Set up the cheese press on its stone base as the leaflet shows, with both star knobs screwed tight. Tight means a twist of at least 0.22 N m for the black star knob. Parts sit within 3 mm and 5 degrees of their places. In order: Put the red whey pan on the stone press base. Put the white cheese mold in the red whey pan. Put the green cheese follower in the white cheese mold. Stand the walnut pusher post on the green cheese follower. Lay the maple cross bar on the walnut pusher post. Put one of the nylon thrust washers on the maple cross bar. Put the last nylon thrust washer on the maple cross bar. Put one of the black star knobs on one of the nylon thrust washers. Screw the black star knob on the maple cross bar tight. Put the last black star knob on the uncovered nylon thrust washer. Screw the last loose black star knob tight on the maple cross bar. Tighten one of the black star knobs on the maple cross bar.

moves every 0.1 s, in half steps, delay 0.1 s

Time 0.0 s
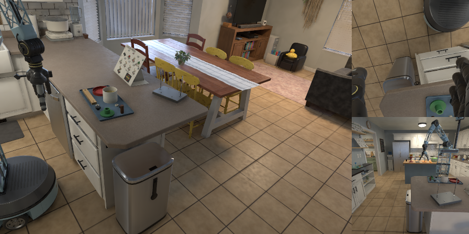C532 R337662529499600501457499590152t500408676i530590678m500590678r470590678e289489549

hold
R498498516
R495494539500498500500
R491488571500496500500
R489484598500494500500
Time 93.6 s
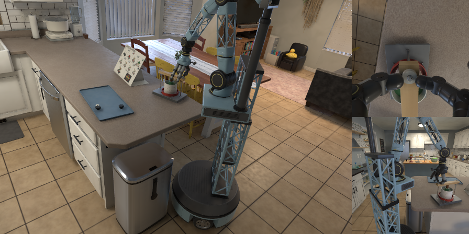C532 R532679695497600496441494420018t500477658i530606670m500518660r470606670e579522637

R500500500i500501500
Rt500501500m500499500
Rt500499500i500499500m500501500
Ri500499500
Rt500498500m500502500
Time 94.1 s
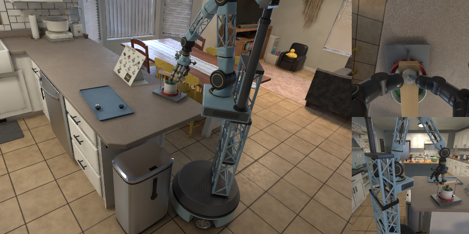C532 R532679695497600496441494420018t500477658i530607670m500518661r470606670e579522638

Rt500496500i500508495m500505500r500507495
R500494500t500496500i500512492m500506500r500513491
R500488500i500513491r500514490
R497474499t500499500i500511492r500511492
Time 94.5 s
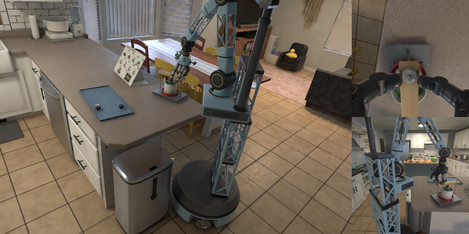C532 R532679695497600496441494420024t500474658i530610668m500522661r470610668e579521637

R487462495i500507494r500506495
R456466482500504500500i500504496r500503497
R421482470500506500500r500502498
R397504465499510498500r500503497
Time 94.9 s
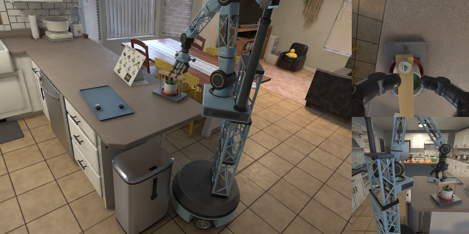C532 R528672693496600496440495420029t500473658i530623658m500525661r470622659e582521633

R391520461500516500500i500501499r500504496
R387526458499520503500r500504496
R388524455499522503500
R387526456499524503500r500503497
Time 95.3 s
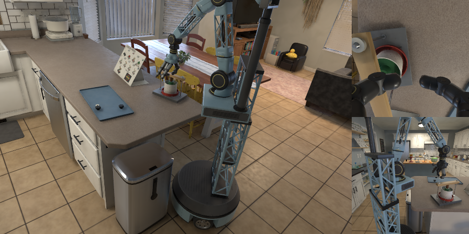C532 R505675685497600496431495428029t500473658i530624657m500525661r470622660e570523637

R387526458499524503500
R387526458499524503500
R387524458501524502500
R387524458501524502500r500503497
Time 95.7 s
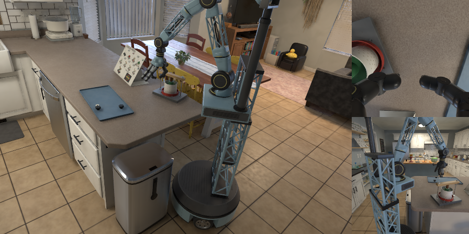C532 R480680676497600497419495442029t500473658i530624657m500525661r470621660e554528640

R387526458499524503500e418534486
R388526460499524503500
R387526458499524503500r500503497
R387526458500524504500
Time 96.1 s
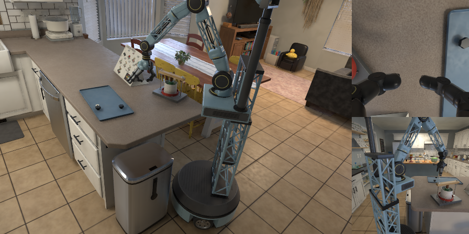C532 R456686666497600498410496457029t500473658i530624657m500525661r470620661e535536637

R390526459502524504500r500503497
R388524460501524502500r500503497
R387524458501524502500r500503497
R387526458499524503500r500503497
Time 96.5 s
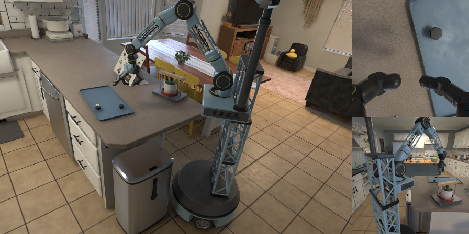C532 R431691657496600499403496475029t500473658i530624657m500525661r470618663e518547632

R389526457499524503500
R389526462502524504500
R388526460502524504500
R387528458499522503500r500506495
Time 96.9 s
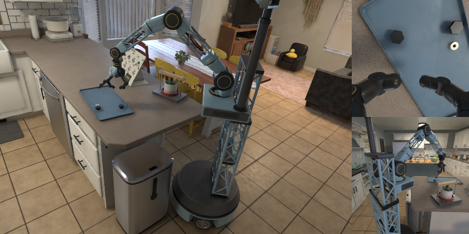C532 R407697648496600500400496493029t500473658i530624657m500525661r470616665e502561626

R391532461499520503500
R399550466501516502500
R413566469502510504500r500505496
R441578479r500505496
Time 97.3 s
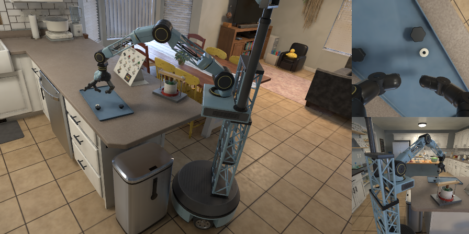C532 R383704640496600500400496509029t500473658i530624657m500525661r470618663e487582621

R468574491r500505496
R489554500r500504496
R496532502
R501512502
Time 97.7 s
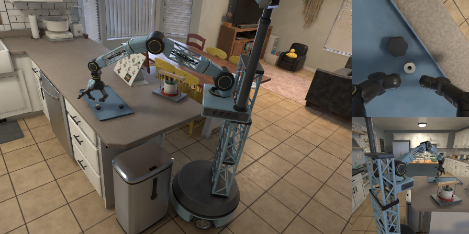C532 R375719636496600501401496510029t500473658i530624657m500525661r470623659e479597619

R501502502
hold
R500500500500502500500
hold
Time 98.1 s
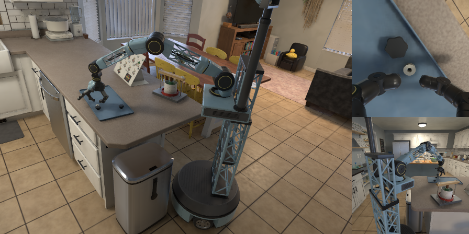C532 R374721636495600501401495510029t500473658i530624657m500525661r470624657e479597620

hold
R503512501
R503524503
R503532503
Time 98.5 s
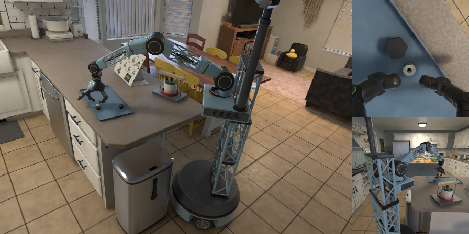C532 R375722636495600501401495511029t500473658i530624657m500525661r470624657e479598620

R501532502
R500526500
R500514500
R502506499
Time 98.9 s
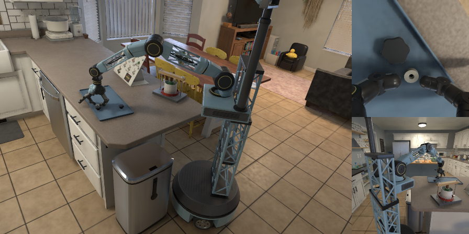C532 R375729637495600501401495511029t500473658i530624657m500525661r470624657e477602620

hold
R500500500
hold
hold
hold
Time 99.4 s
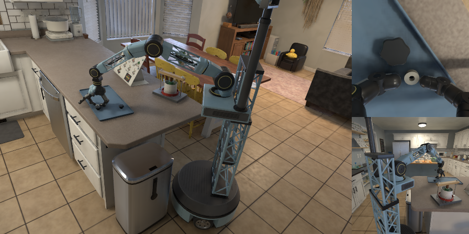C532 R375729637495600501401495511029t500473658i530624657m500525661r470624657e477602620

Rt500504500m500496500
Rt500505500m500494500
hold
Rt500504500m500494500
Rt500499500m500498500
Rt500500499i500499501m500497498r500499501
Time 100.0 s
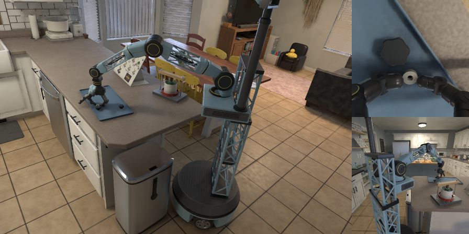C532 R375729637495600501401495511020t500477658i530624657m500520661r470624657e477602620

Rt500501498i500496504m500495496r500494505
Ri500494505m500495497r500493506
Rt500503499i500492506m500495499r500492506
R500494500t500504499i500492506m500495499r500492506e501498493
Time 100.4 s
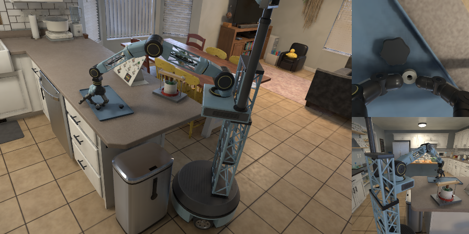C532 R375729637495600501401495511018t500476658i530622659m500518659r470621660e477602620

R500484500t500503499i500492506m500496499r500492506
R503462501t500502499i500493505m500497499r500492505
R508440508500498500500i500493505r500493505
R526420522500496500500r500496503
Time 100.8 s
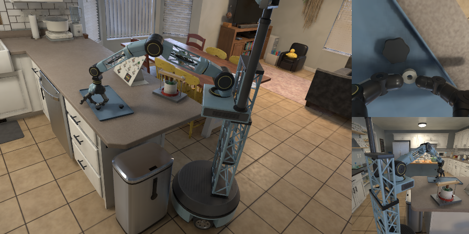C532 R375725637495600501401495511018t500477658i530612667m500518660r470611668e478599619

R548412538500492500500r500498501
R571420555499484498500
R583438565499478498500t500503499i500498501m500496498r500498501
R590452571499476498500t500503498i500496502m500495497r500496502
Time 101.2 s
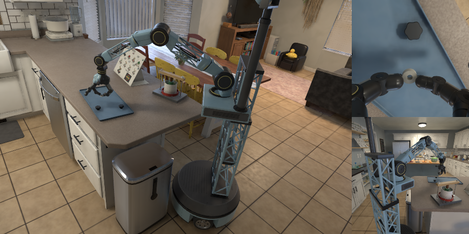C532 R385708644494600500400494504018t500477658i530607670m500518660r470606670e487581623

R595456571501474497500t500504498i500494503m500494497r500493504
R595456573501472497500i500493504m500493497r500493504
R593458574499472498500t500505498i500493504r500494503
R593458574499472498500i500494503r500495502
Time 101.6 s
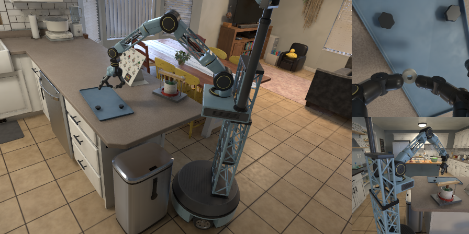C532 R405698660494600500401494484018t500477658i530601673m500518660r470600674e501563633

R595458573501472497500m500492496
R595458573501472497500i500497501r500498501
R593458574500472496500e564454534
R593458574498472496500e565458531
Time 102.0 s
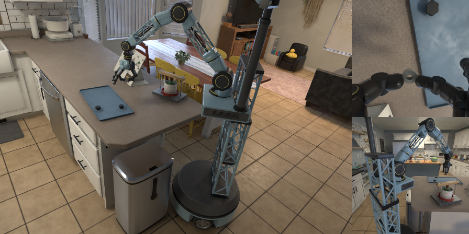C532 R425689675494600499407494463018t500477658i530595676m500518660r470595676e516550643

R593458572499472498500
R593458574501472497500
R594458576501472497500
R593460574499472498500
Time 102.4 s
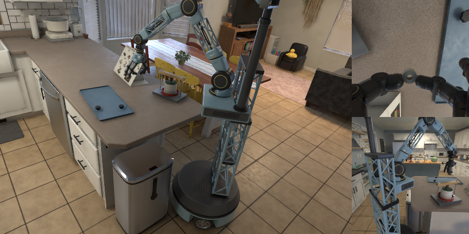C532 R446679691495600497417494444018t500477658i530594676m500518660r470595676e532541650

R595458573499472498500
R595458573501474497500
R593458572501474497500
R593460572499478498500
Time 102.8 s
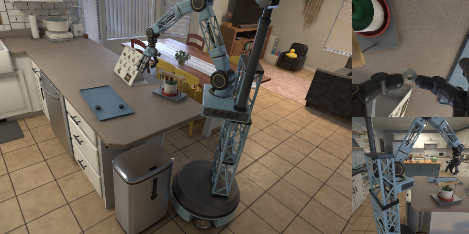C532 R466670707495600497431494428018t500477658i530594676m500518660r470595676e547534654

R588468572499484498500
R571494557
R549520540501498497500
R524528520
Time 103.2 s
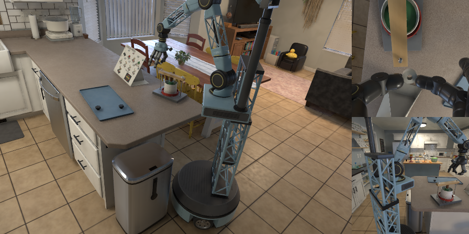C532 R485664721496600495441494420018t500477658i530594676m500518660r470595676e557531657

R509522505t500504498m500494497
R502510499t500503499i500504498m500496499r500503498
Ri500508496r500507497
Ri500509496m500496498r500509496
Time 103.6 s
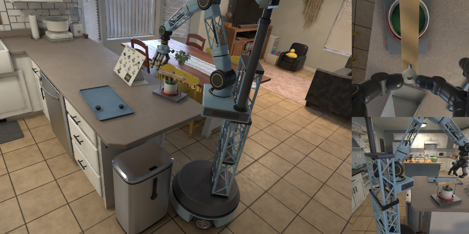C532 R488669724497600496441495420018t500477658i530595676m500518661r470595676e556532659

Ri500508496r500508496
hold
R499506498495500504500
R497514497492500508500i500502499r500502499
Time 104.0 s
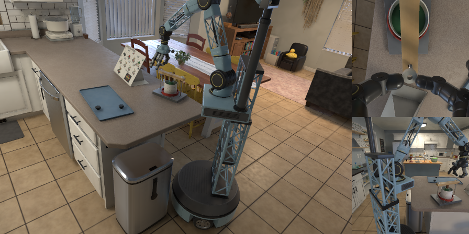C532 R488669724497600496441495420018t500477658i530605671m500518661r470605671e556532659

R497520499493500505500m500495498
R499522498
R499518498
R500510500
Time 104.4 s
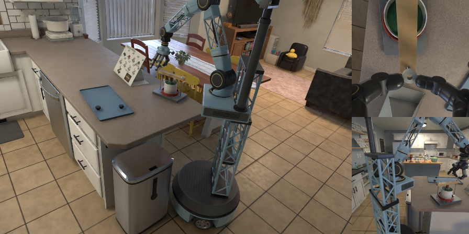C532 R488673723494599492441490420018t500477658i530607670m500518661r470607670e556534662

R500508500501500502500
R500510500
R500512500
R502514499
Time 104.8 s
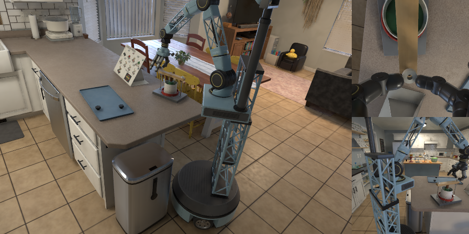C532 R488675723493599492441489420018t500477658i530607670m500518661r470607670e555534663

R502516499
R499516498
R500510500
hold
